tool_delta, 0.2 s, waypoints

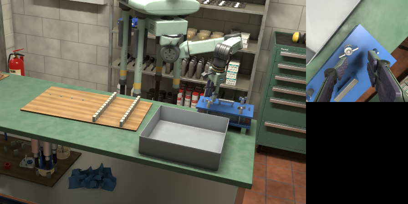R 345 711 1667, -6 99 13, -42 -14 90, 42. Base. Camera 870, 3 42 91, 100 -7 0

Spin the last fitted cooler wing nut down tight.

R526492499501500500501 B500500500
